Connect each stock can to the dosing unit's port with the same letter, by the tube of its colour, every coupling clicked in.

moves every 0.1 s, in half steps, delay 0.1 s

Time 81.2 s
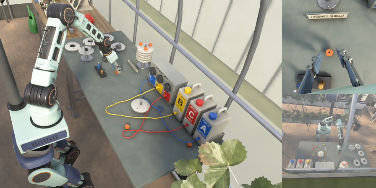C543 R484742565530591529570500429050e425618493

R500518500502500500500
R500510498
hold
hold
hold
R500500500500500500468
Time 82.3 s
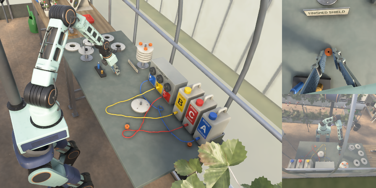C543 R484746565530591530570500429023e426620495

R504492502
R509478507
R525474516
R542484525
R544502528
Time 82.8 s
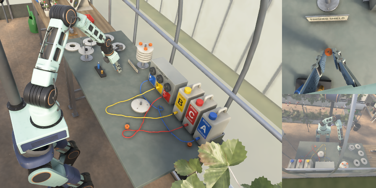C543 R488742568530591530570500429023e427619495

R536514521
R523520512
R509518507
R502510502
R500504500
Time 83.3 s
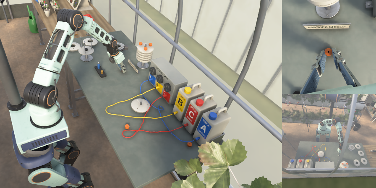C543 R495745572530591530570500429023e433625498

hold
hold
hold
R500500500500500500527
hold
hold
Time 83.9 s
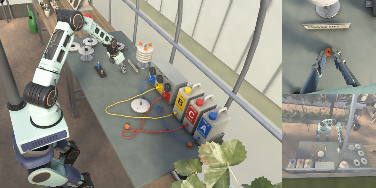C543 R495746572530591530570500429026e433625498

hold
hold
hold
R496486496500502500500
R489460489500504500500
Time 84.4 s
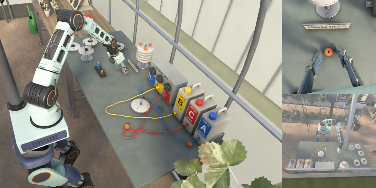C543 R495746572530591530570500428050e433625498

R486432479500508500500
R487412467500512500500
R488408453498514500500
R491414439498514500500
R494422423500514500500
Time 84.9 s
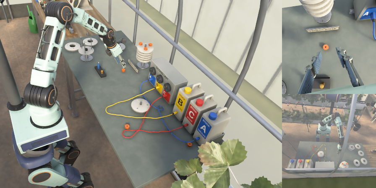C543 R491725563533591527563500422050e425614489

R495436411500514500500
R495450405498516500500
R498458402498516500500
R498464396498514500500
R498470394498514500500
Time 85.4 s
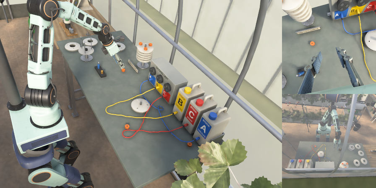C543 R490710537536590523552501414050e417600468

R498476402498514500500
R499484414498512500500
R499490432498510500500
R500492450
R500496472498504500500
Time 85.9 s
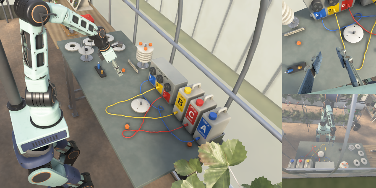C543 R489705514538590519542501409050e415593446

hold
R500500500
hold
hold
hold
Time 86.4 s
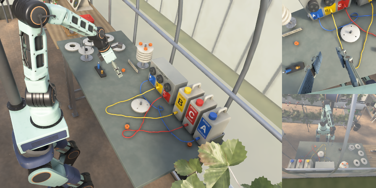C543 R489704512539590518541500409050e415593443

hold
hold
hold
hold
hold
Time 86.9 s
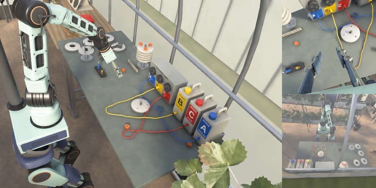C543 R489704512539590518541500409050e415593443

done
